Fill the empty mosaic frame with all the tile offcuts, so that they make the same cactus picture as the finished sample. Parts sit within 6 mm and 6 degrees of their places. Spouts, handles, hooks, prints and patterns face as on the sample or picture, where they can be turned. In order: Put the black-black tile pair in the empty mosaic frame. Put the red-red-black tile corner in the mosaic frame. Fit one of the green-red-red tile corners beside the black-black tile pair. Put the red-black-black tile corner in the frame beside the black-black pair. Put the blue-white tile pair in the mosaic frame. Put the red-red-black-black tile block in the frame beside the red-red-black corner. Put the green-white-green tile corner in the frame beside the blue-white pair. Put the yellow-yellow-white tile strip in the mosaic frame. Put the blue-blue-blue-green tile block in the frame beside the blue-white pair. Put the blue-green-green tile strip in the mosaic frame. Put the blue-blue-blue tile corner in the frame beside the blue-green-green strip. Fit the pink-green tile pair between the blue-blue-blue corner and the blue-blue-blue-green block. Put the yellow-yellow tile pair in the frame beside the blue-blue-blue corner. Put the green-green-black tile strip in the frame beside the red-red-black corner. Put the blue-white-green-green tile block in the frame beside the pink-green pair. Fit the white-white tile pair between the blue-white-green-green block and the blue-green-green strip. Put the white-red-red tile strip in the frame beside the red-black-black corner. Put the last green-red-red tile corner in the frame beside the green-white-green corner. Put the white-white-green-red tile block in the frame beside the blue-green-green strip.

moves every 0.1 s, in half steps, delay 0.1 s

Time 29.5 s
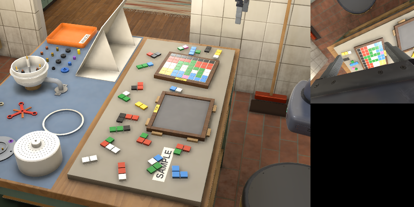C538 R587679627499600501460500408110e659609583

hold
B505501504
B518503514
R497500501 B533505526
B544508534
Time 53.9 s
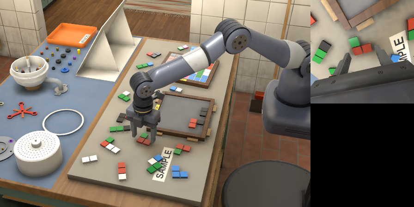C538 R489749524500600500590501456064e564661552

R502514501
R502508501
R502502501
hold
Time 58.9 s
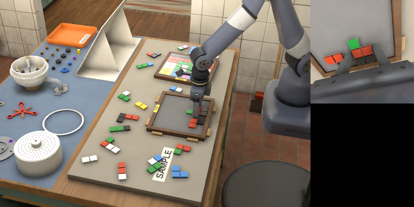C538 R540747564499600500527500596057e593623572

R484482545500510500506
R475488572500520500500
R466494590500532500500
R464498596500542500500
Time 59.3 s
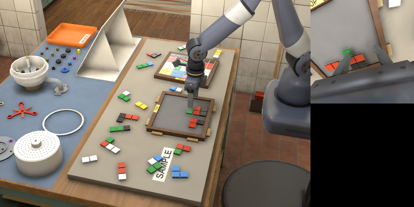C538 R536744575499600500537500593063e594622577

R462498599500550500500
R465500598500556500500
R464500596502558501500
R464500596503556499500
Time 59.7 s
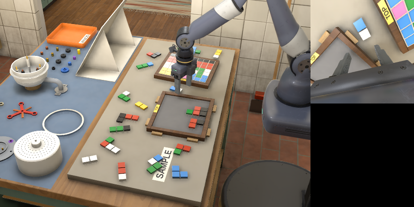C538 R527744599499600500574501567063e588627589

R463500597501556498500
R462500599500558500500
R463498597502558501500
R464498600502558501500
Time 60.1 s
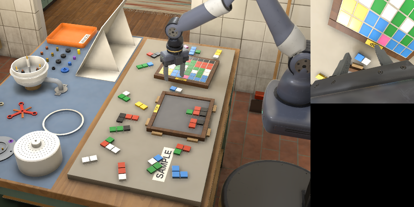C538 R520744618500600500594500535063e583631597

R463498597502558501500
R463500597500558500500
R464500596500556500500
R463500597502558501500
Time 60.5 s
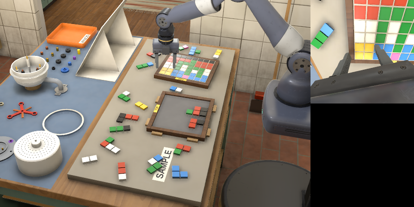C538 R511744640500600499600500492063e578640608

R464498596502556501500
R463500597500556500500
R463502597500554500500
R465504587502546501500
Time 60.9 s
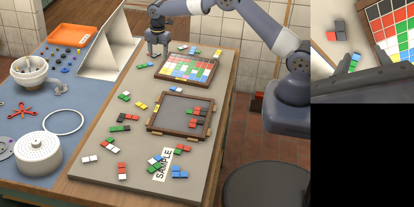C538 R503744661501600499587499451063e572654620

R472506573502536501500
R481512553501524503500
R488516532501514503500
R495508515
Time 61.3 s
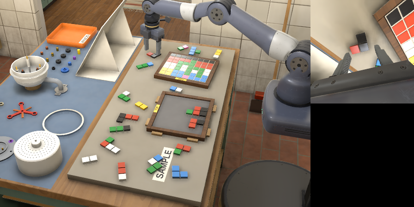C538 R498746675500600499573500431063e568673629

hold
R501498498
hold
hold
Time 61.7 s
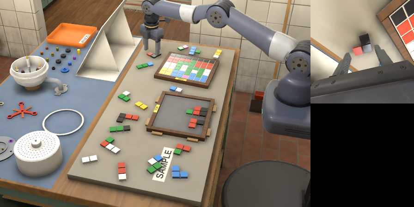C538 R497747676500600500572500431063e567677630

hold
R501498498
hold
R501498498
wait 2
R504506500
R505512498
R504514500
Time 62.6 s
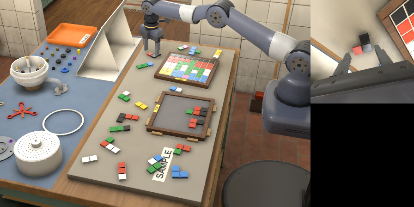C538 R497748676500600500572500431063e567677630

R503512499
R503510499
hold
hold
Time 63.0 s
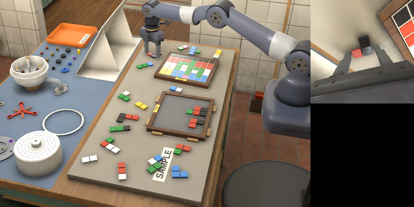C538 R498751676500600500572500431063e567677630

R502498501499500502484
hold
hold
R501498498
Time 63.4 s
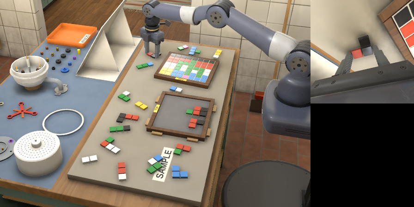C538 R498751676499600499572500431052e568677630

hold
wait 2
R503486499
R503472497
R510460483
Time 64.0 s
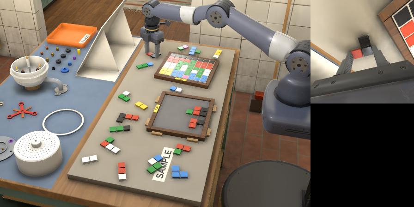C538 R498749676499600499572500431051e568676630

R518458464502498501500
R530464437502494501500
R544480412500490500500
R549490399499488497500
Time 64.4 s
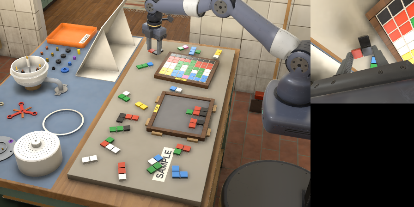C538 R501743668498600500573501432051e571661625

R552496398499486497500
R552498398498486499500
R552498398500486500500
R551498400500484500500
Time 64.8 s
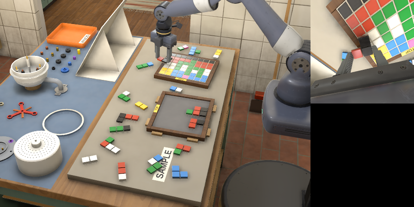C538 R513741644499600500581501441051e580639610

R549498399498484499500
R550498398498484499500
R551498400501486498500
R551498400501486498500
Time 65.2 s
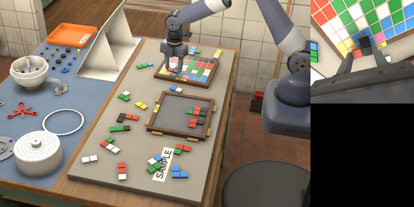C538 R522741624499600500586501450051e585631601

R549498399498484499500
R548498401498484499500
R549498404498486499500
R551500400498486499500
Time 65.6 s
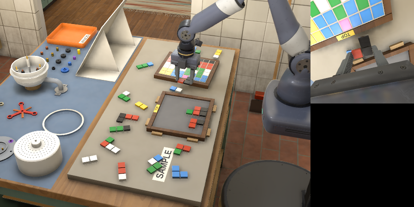C538 R532741602499600500592501460051e592624590

R548500401500486500500
R544502410500486500500
R539506423498488499500
R529512445
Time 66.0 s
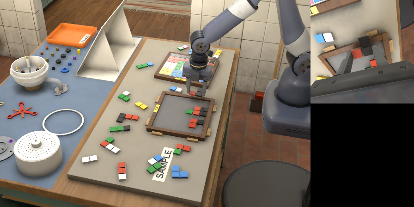C538 R543742579499600501596501471051e599619579

R518514464498496499500
R509510484
hold
hold
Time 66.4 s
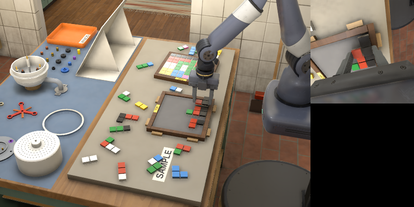C538 R546745572500600500596500474051e599619577

hold
R500498500
hold
R501500503
R503504503499500502500
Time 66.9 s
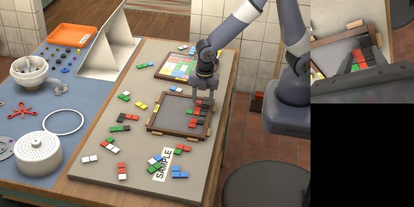C538 R546745572500600500596500474051e599619577

R503508503
R501512503
R499512502
R502508501
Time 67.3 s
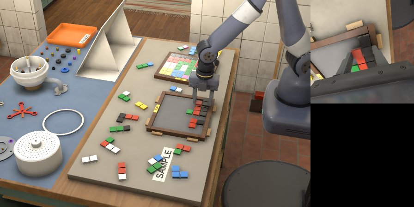C538 R546746572499600499596501474051e597620577

R502504501
hold
hold
hold
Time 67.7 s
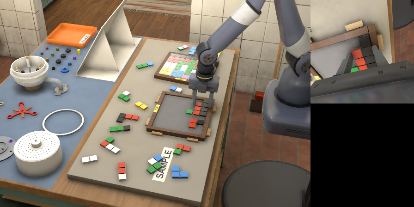C538 R546748572499600499596501474051e596621577

hold
hold
R501500503
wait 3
R502498501500500500510
R502498501500500500506
hold
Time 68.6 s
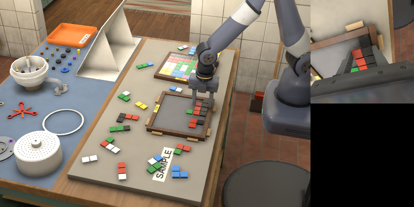C538 R546748573499600499596501473056e596621577

hold
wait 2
R501488503
R498476505
R486478522500502500500
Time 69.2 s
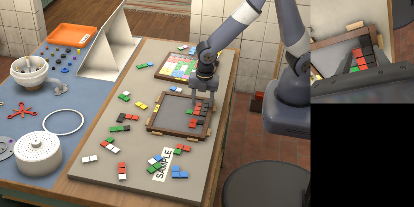C538 R546745573499600499596501474057e598620577

R471488542500506500506
R455494561500510500500
R445498574500512500500
R441500579500514500500
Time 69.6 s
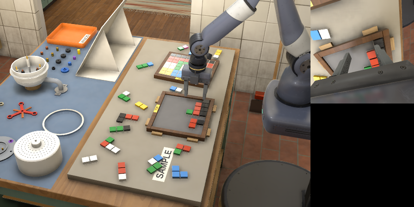C538 R537744585499600499594501467063e594622583

R440502581500516500500
R448504573502516501500
R455510561502514501500
R468514543502510501500
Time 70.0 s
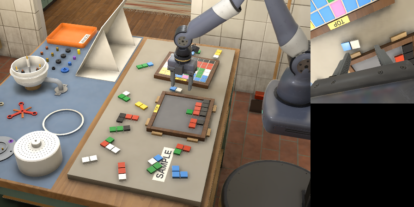C538 R526745600499600500591500458063e588627589

R481516527500508500500
R492510512
hold
R502498501502500501500
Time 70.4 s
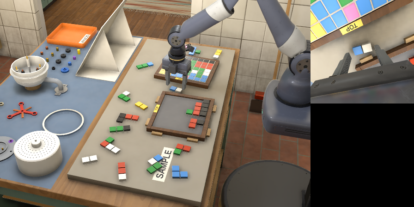C538 R522747605500600499588500453063e583631593

hold
hold
R504506500
R504514500
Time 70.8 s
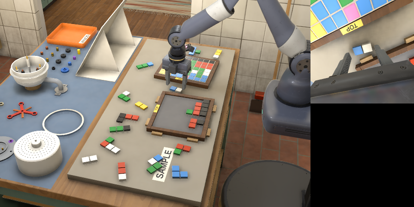C538 R522748605499600500588501453063e583631592

R504518502
R502516501
R502510501
R502504501
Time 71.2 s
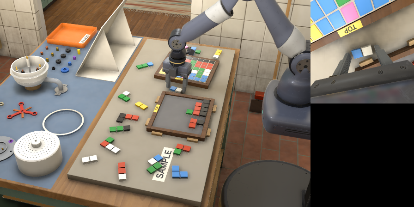C538 R523751605500600500588500453063e581632593

hold
hold
R502498501500500500484
hold
hold
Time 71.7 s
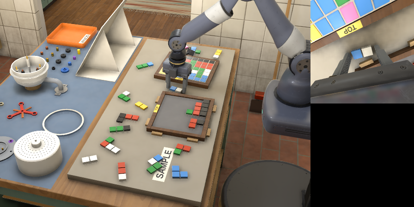C538 R523752605500600500588500453061e581633593

hold
hold
hold
R501486498
R502472496
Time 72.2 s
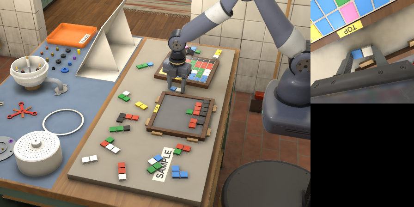C538 R522751605500600500588500453051e581632593

R498462484
R494460464500496500500
R488470433500494500500
R486482408500492500500
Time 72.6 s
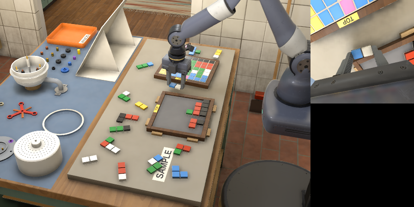C538 R521744599499600500589501455051e584629590

R483492396500490500500
R481496395500490500500
R481500395500490500500
R482500393498490499500
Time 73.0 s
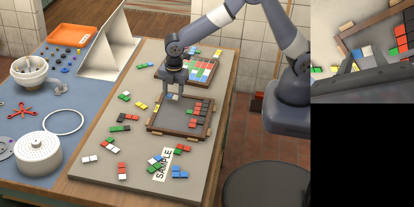C538 R517742576500600501592501461051e583630580

R481498395497490501500
R482500398499490502500
R483504405500490500500
R485506415500490500500
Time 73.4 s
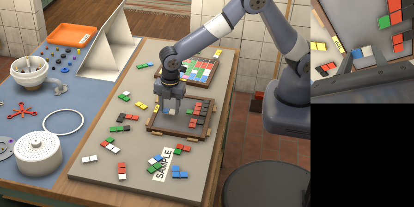C538 R512743550500600501595501470051e579635566

R489510440
R494512464499496502500
R498508486
R502502496
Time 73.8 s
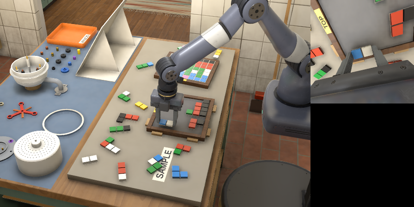C538 R510745541499600501596501473051e577638561

hold
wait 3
R501500503
R501504503498500499500
R504510502
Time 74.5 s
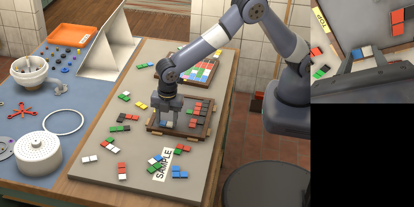C538 R510746541499600501596501473051e577638561

R504512502
R502510501
R502508501
hold
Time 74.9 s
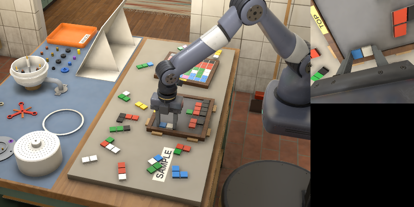C538 R510749541500600500596500473051e576640561

hold
hold
R502498501500500500510
R502498501500500500506
hold
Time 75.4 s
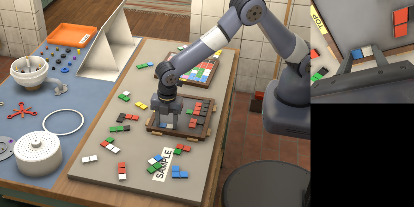C538 R510749541500600500596500473056e576640561

hold
hold
hold
R503486503
R498474504
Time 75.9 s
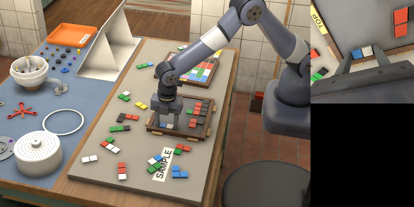C538 R510748541500600500596500473057e576640561

R479476513
R455484522500500500533
R433490533
R418494542
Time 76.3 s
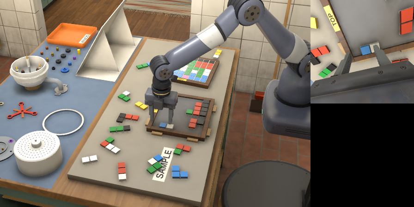C538 R501744545500600500596500473068e572643563

R409498547
R409502547499498502500
R420506541
R430508534
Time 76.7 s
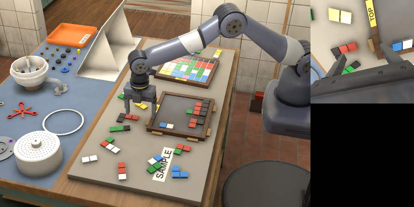C538 R484744554500600500597500474090e564654567

R452512525
R470514517
R488508508
R497502501
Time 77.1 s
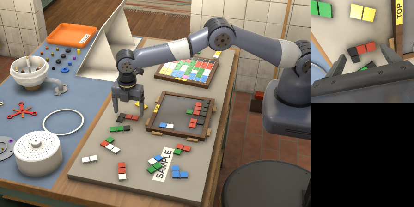C538 R474747559500600500597500474090e556669569

hold
hold
R504506502502500501500
R503512503
R503514503
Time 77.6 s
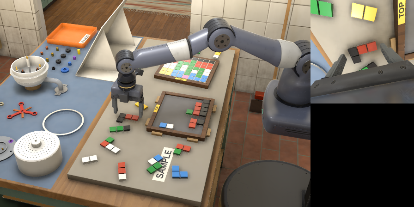C538 R474749559499600501597501474090e556669569

R503512503
R504506502
R502502501
hold
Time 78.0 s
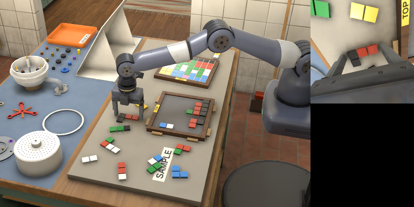C538 R474751559499600501597501474090e556670569

hold
R502498501500500500484
hold
hold
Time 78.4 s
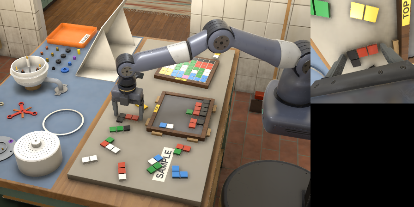C538 R474751559499600501596501474088e556670569

hold
hold
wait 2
R504496502
hold
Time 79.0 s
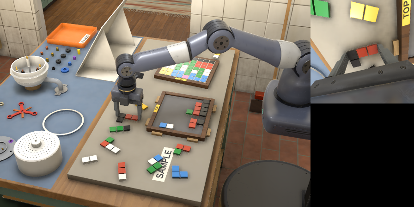C538 R474751559500600501597501474078e556670569

R504496502
hold
hold
hold
R502486501
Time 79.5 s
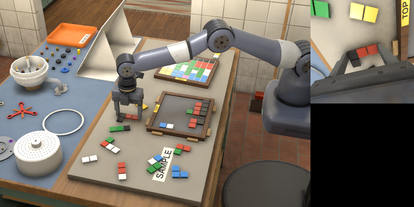C538 R474751559499600501596501474078e556670569

R504472500
R512462497499506502500
R526462492500516500500
R537468486500530500500
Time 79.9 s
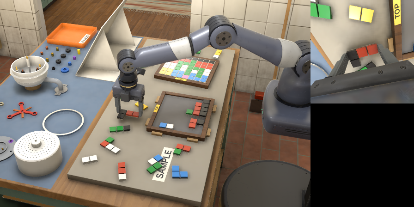C538 R477744558499600501595501468078e558663569

R547482484500546500500
R551488483500564500500
R551492483501576498500
R549494483501584498500
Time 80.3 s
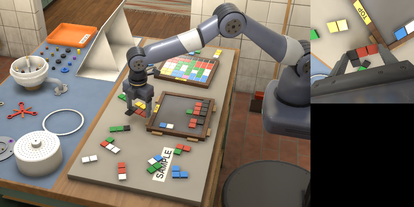C538 R487742554500600501572501430078e565652567

R550496481500588500500
R550496481500588500500
R552498482498588499500
R551498483498588499500
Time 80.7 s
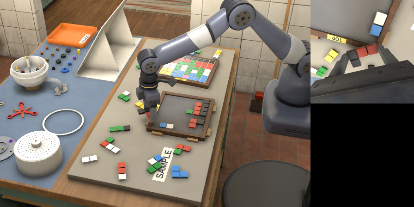C538 R497742549501600500513500401078e571644565

R549496483500588500500
R550496481500588500500
R550498481500590500500
R549498483500588500500
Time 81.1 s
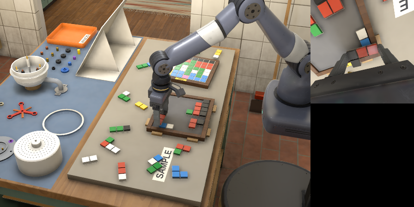C538 R507742546501600500457500410078e575639564

R550498481500590500500
R549498483500590500500
R549498483500590500500
R549498483500586500500
